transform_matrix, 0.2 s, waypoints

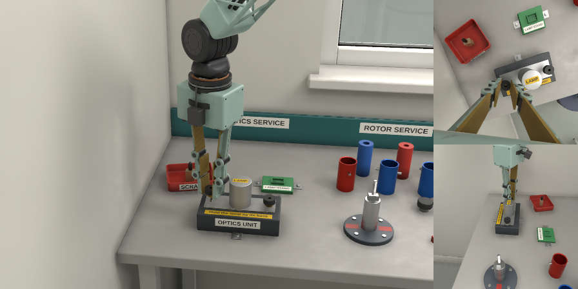R 734 -567 94, 0 0 -100, -90 44 0, 26. Base. Camera 572 499 745, 12 -88 -46, -99 -14 0
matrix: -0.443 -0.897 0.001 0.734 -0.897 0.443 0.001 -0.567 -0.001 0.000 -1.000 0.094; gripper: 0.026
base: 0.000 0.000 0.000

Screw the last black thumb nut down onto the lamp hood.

matrix: -0.443 -0.897 0.001 0.733 -0.897 0.443 0.001 -0.567 -0.001 0.000 -1.000 0.085; gripper: 0.017
